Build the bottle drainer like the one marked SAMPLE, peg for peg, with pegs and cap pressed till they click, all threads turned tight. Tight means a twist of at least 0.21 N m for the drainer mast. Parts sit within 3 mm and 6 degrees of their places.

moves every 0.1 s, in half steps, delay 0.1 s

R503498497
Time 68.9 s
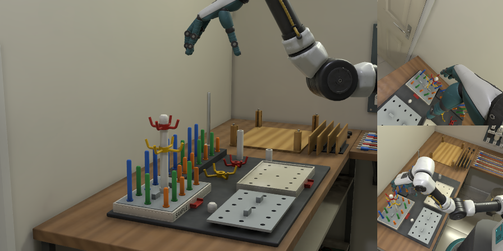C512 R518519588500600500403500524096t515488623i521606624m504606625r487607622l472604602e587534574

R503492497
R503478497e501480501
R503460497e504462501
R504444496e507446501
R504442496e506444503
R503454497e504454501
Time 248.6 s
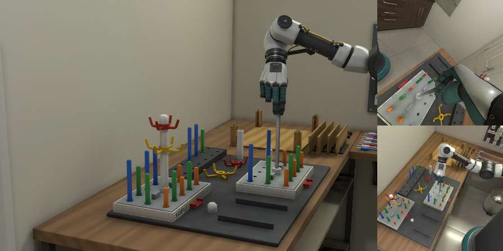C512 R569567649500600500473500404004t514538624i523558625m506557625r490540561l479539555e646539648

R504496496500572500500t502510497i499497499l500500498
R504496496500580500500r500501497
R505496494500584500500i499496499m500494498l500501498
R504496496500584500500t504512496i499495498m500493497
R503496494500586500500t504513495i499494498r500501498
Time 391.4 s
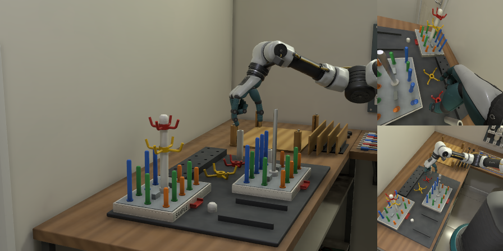C512 R549581682514598485408507461042t515504624i515580625m506543575r490540566l479539560e641550696

R496518603477506503500t500510500i500495500
R497526599482512505500t500509500i500497500
R498530592486516503500t501503499i501493499m500500499
R502528574490516502500t502520496i503477494m500500497r500500498l500500498
R503524549493512502500t500505499i500495499m500501500r500501500l500501500
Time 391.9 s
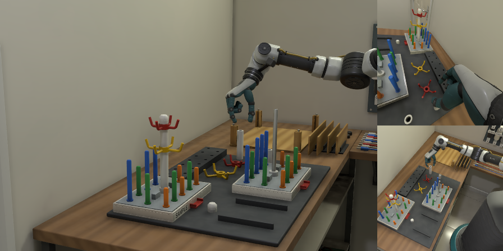C512 R547587707509594467405498468023t515519624i516570625m507543574r490540566l479539560e637543697

R504520525499508501500t501521495i502484495m500500498r500500498l500500499
R503518506t499493502i498513503m500500502r500500501l500500501
R503512497
hold
R503496497500500500500
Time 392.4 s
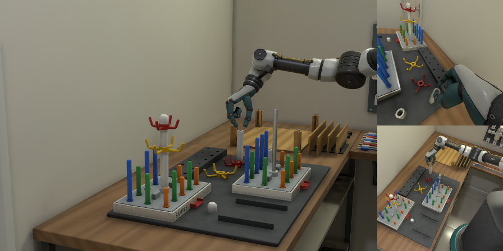C512 R547592712507593465404497473017t515524624i515569625m507543574r490540566l479539559e635544695

hold
Ri500501500
R504496496
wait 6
R504494496
hold
hold
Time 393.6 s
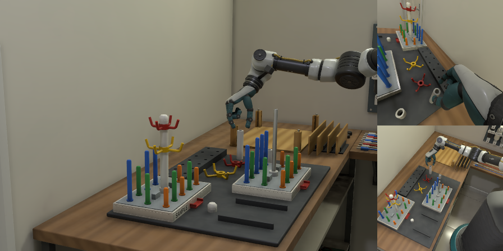C512 R547592712507593465404497473022t515521625i515572625m507543575r490540566l479539559e635544696

hold
R503510497
R501524499
R501534499
R503530497501500499500
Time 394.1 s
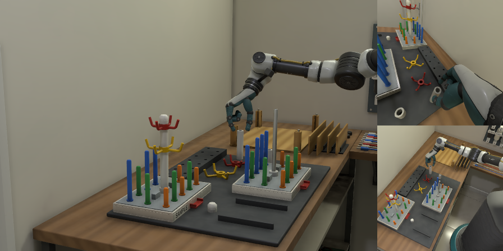C512 R547597712507593465404497473022t515521625i515572625m507543575r490540566l479539559e633544694

R504518496
R504502496500500500500
hold
hold
hold
R503496497t500506500i500496500
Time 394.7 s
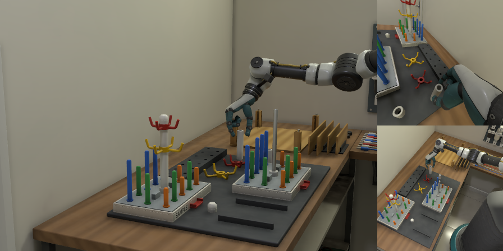C512 R547599712508593465404497473022t515521625i515572625m507543575r490540566l479539559e631545693

hold
Ri500496500
Rt500505500i500496500
Rt500504500i500496500
Rt500505500i500496500
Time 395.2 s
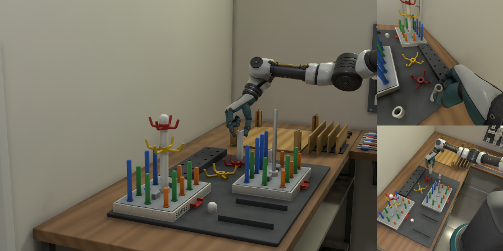C512 R547600712508593465404498473011t515529625i515566625m507543575r490540566l479539559e631545692

Rt500504500i500496500
Rt500500499i500495500
Rt500505498i500495498m500500499
Rt501512496i502489496m500500497r500500497l500500498
Rt502519494i503486495l501500497
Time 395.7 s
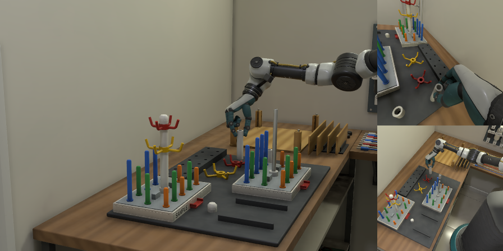C512 R547600712508593465404498473007t515531624i515563625m507543574r490540565l479539559e631545692

Rm500500497r500500497
R504484496t502516495m500500497r500500497l501501497
R504466496i501485495m500500497r500500497
R505454494m500500497r500500497l500500498
R507452490500496500500m500500497r500500497l500500498
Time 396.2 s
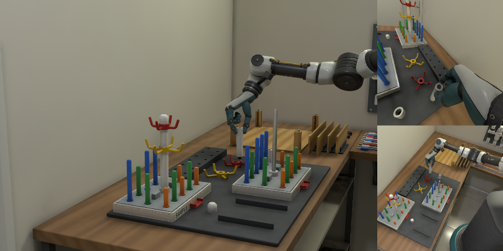C512 R547595712508593465404498473006t514533624i515563625m507544569r490540560l479540555e633544694

R509448479500492500500
R510434463500490500500t503515495m500500497r500501497l500501498
R515422446500488500500
R519412433500488500500m500500497l500501498
R519412427500490500500
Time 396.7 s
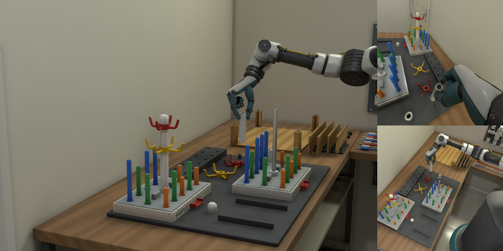C512 R550579702511593466407498465006t515533624i515563625m507544565r490541557l478541552e641541701

R519414422499492501500m500501498r499501499l500501499
R519418419
R520422415
R520426412499500499500r500502499
R522430410
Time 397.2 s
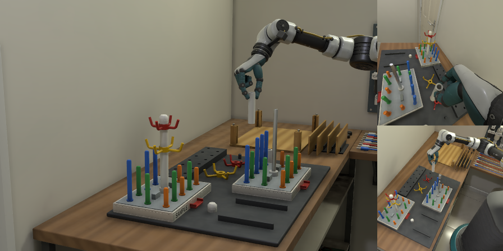C512 R555560682512593466408498461006t515533624i515563625m507545563r490542556l478542551e650529709

R524432407
R526436406500498500500
R527440404500494500500
R528444403499492501500
R529452409497492500500
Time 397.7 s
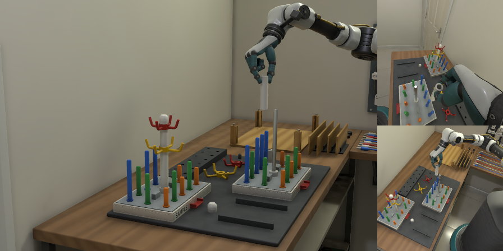C512 R561546662512594467409498459006t515533624i515563625m507545563r490543555l478542551e651524710

R529460417499492499500
R521474437
R513492460500500500500
R507504481
hold
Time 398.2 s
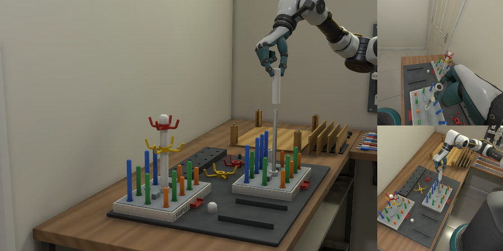C512 R566540646514593467410498456006t515533624i515563625m507545563r490543555l478542551e645533706

hold
hold
hold
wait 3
R497498497
R496498496
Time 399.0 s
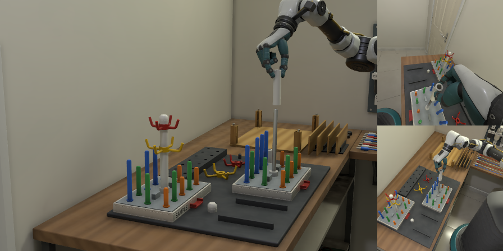C512 R566540646514593467410497456006t515533624i515563625m507545563r490543555l478542551e645533706

hold
hold
hold
R501500496499500501500
R503504494499500504500
